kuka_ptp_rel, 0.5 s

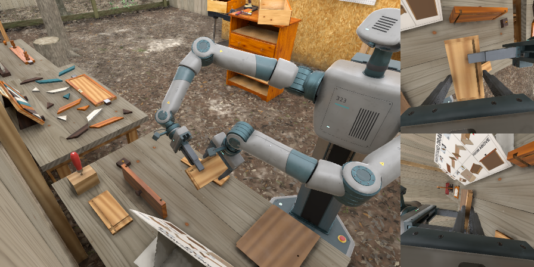R joints -53 114 17 91 6 58 -29, 561 -392 186, 18 87 -45, -10 -44 -89, 11. L joints 82 -16 -80 70 -93 73 -108, 513 -358 183, -10 -45 -89, -18 -87 46, 94. Torso joints 724. Base. Camera 1099 53 911, -61 -50 -62, -63 77 0

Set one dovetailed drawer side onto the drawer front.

R: GRIP(0.0)
L: PTP_REL {A1 0.97, A2 0.95, A3 0.55, A4 1.38, A5 0.67, A6 1.04, A7 0.66}
L: GRIP(114.6)
